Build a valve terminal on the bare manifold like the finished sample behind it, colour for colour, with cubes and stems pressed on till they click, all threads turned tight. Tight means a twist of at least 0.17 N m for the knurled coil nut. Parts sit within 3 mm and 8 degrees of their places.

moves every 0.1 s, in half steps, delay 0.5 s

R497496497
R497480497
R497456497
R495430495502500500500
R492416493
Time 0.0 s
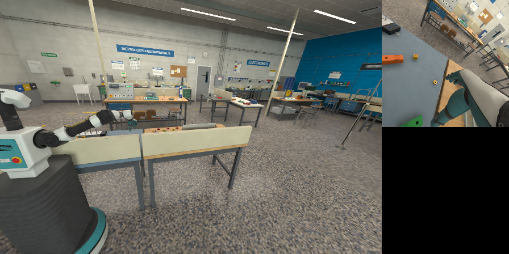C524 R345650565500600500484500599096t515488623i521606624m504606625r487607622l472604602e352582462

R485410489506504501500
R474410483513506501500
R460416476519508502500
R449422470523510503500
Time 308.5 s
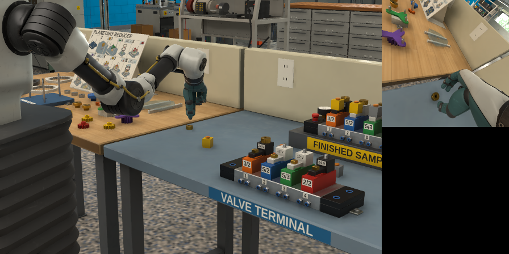C515 R498616709500600500503500600035t515522624i524572625m506572625r490540566l478539560e452581624

hold
Rt500505500i500495500m500495500
hold
Ri500495500m500495500
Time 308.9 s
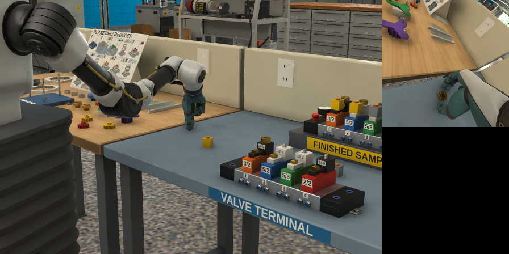C515 R498624710500600500503500600039t515520624i524573625m506574625r490540566l478539560e450582624

Rt500503500i500494500m500495500
Rt500503500i500495500m500495500
Rt500503500i500494500m500495500
Rt500504500i500494500m500495500
Rt500504500i500494500m500495500
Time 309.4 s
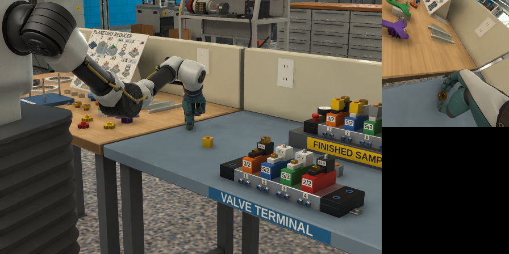C515 R498624710500600500503500600030t515524624i524569625m506570625r490540566l478539560e451582623

Rt500499500i499499500m500495500
Rt501505499i499497499m500498499
Rt502514496i498493497m500496497r500500498l501501498
Rt502518495i499492497m500495497r500500497
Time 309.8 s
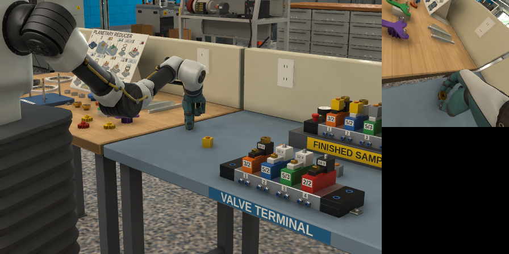C515 R498624710500600500503500600021t515527624i524562626m506564625r490540566l478539560e451582623

Rr500500497l501500497
Ri498491497m499493497r500500497l501500497
Ri498491497r500500497
Rt502516496r500500497l500500498
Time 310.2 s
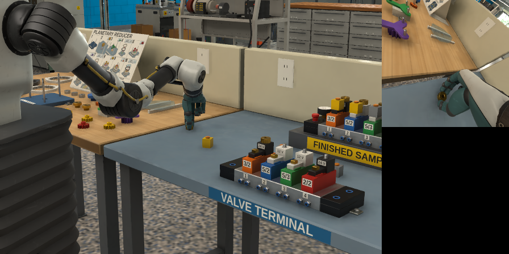C515 R498624710500600500503500600019t515526624i524560626m506560626r490540566l478539560e451582624

Rt502517495r500500497l500500498
Ri498490497l500500498
R497484497500498498500t502518495m500493497r500501498l500501498
R499462496m500492497r500501498l500501498
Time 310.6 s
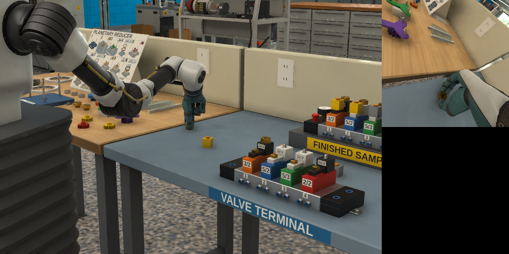C515 R498624710500600500503500600017t515528624i524560625m506561625r490540562l479539556e451582624

R508440485500496500500
R520428468500490500500t502519494i498489496r500501499l500501499
R533430448500482500500l500501499
R542434436500478500500i498488496m500491496r499501499
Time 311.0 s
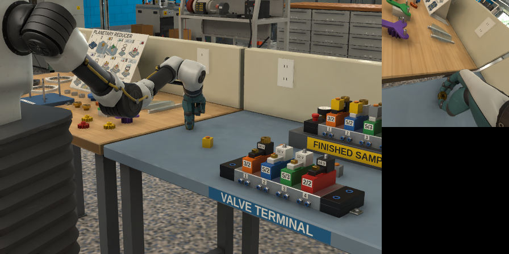C515 R498624710500600500503500600017t515529624i524560626m506561625r490540559l479540553e451582623

R547440431500478500500t502521494r499501499
R547442429500478500500r500502499
R545442430500476502500t503521493
R542444434500478502500
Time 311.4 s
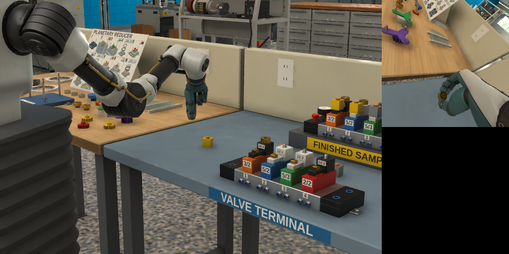C515 R500612706501600500498500600016t514529624i524560626m506561625r490541557l478541552e453581622

R536450443500482500500
R527462457500486500500
R514476475500490500500
R505488489
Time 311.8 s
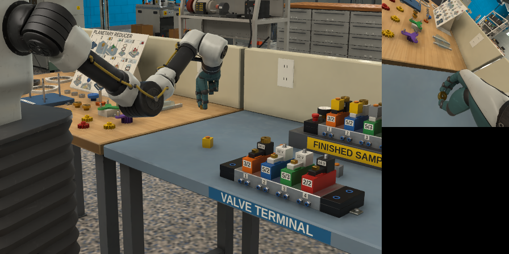C515 R511601692501600500482500598016t514529624i524560626m507561625r490543556l478542551e465580615

hold
R498496500
hold
hold
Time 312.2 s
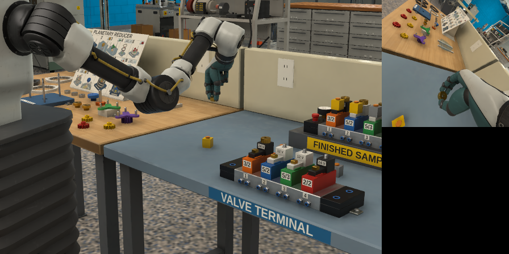C515 R518592681500600501470500595016t514529624i524560626m507561625r490543556l478542551e475575608

B498497496
B493491489
B488484481
B483478473
B480473467
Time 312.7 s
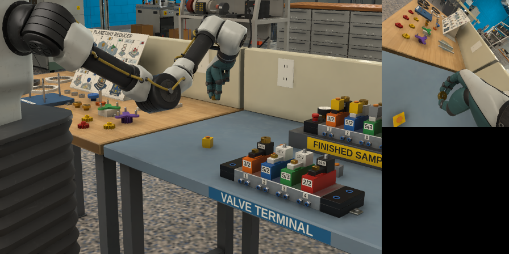C515 R518592681500600501469500595016t514529624i524560626m507561625r490543556l478542551e476574607

B476469462
B474467459
B473466457
B473466456
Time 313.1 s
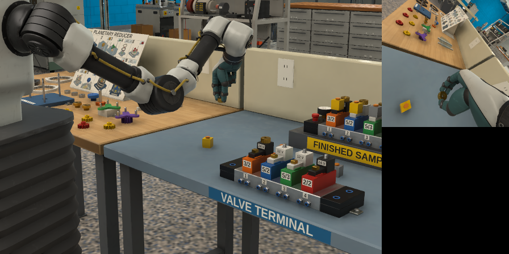C515 R524591670501600500473500596016t514529624i524560626m507561625r490543556l478542551e479574600

B474467458
B475469461
B478472465
B482476470
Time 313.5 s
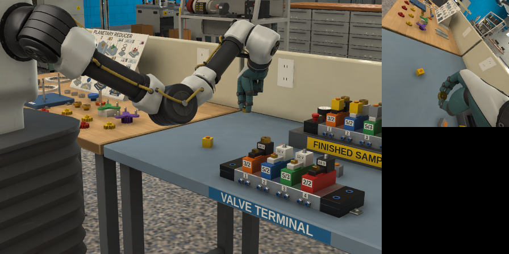C515 R541592635500600500484500599016t514529624i524560626m507561625r490543556l478542551e487574573

Rt504521493 B486481476
B490487484
B495494492
R497496503498500500500
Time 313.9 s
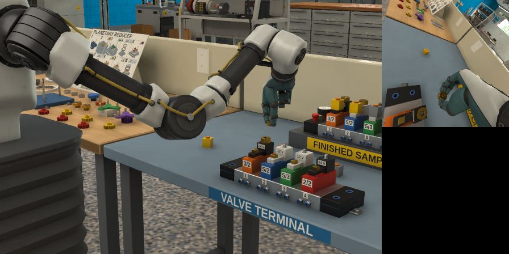C515 R553592598500600501497499600016t514529624i524560626m507561625r490543556l478542551e492574543

hold
R498498501
hold
hold
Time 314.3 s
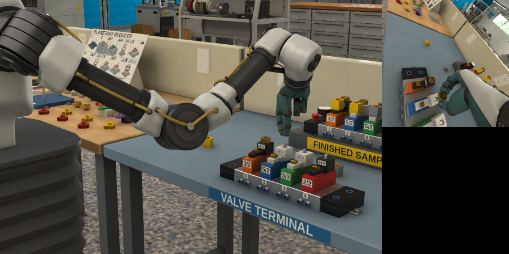C515 R557591578500600501503499600016t515529624i524560626m507561625r490543556l478542551e493574525

hold
hold
hold
hold
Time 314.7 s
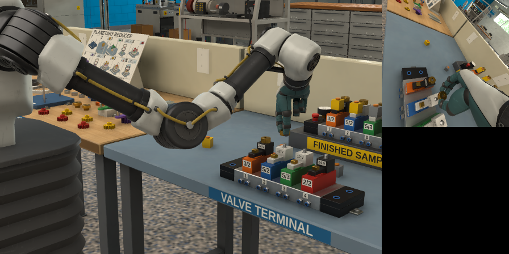C515 R557592579500600500503500600016t515529624i524560626m507561625r490543556l478542551e493574525

hold
hold
hold
hold
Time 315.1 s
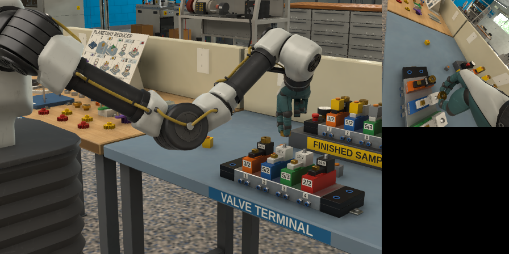C515 R557592578500600500503500600016t515529624i524560626m507561625r490543556l478542551e493574524

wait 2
R496508501
R496520501500502502500
R496522501
R496516501
R496514501
R496514499
